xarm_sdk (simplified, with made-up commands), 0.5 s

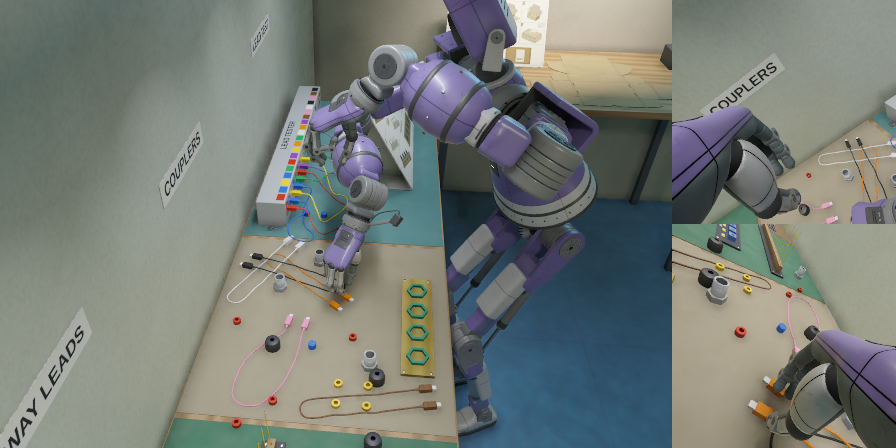R 477 179 44, 1 0 -100, 78 62 1, 23, tips 15 28 125, 24 66 126, 6 66 126, -10 40 65. L 508 202 403, 1 0 -100, -93 35 -1, 23, tips 15 -28 124, 24 -65 126, 6 -66 125, -10 -40 66. Base. Camera 727 1127 966, -19 -77 -60, -97 24 -1
right.set_servo_cartesian([477.2, 179.4, 43.5, 179.5, 0.5, 128.4])
right.set_gripper_position(202)
right.move_thumb(15.3, 28.0, 124.9)
right.move_index(23.8, 65.5, 125.8)
right.move_middle(6.3, 66.1, 125.5)
right.move_ring(-10.1, 40.5, 65.5)
left.set_servo_cartesian([508.3, 202.0, 403.0, -179.2, 0.0, -110.8])
left.set_gripper_position(202)
left.move_thumb(14.8, -27.9, 124.1)
left.move_index(23.6, -65.4, 125.6)
left.move_middle(6.2, -66.0, 125.5)
left.move_ring(-9.9, -40.4, 66.0)
base.move(0.0, 0.0, 0.0)

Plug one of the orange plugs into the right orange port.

right.set_servo_cartesian([476.7, 179.3, 16.5, 179.7, 0.1, 127.8])
right.move_thumb(15.5, 28.0, 124.9)
right.move_index(23.9, 64.9, 125.4)
right.move_middle(6.2, 66.1, 125.5)
right.move_ring(-10.0, 40.5, 64.8)
left.set_servo_cartesian([508.1, 201.9, 403.2, -179.2, 0.0, -110.8])
left.set_gripper_position(200)
left.move_thumb(14.6, -28.3, 124.1)
left.move_index(24.0, -64.7, 125.5)
left.move_middle(6.2, -66.1, 125.5)
left.move_ring(-9.9, -40.3, 65.3)
base.move(0.0, -0.1, 0.0)
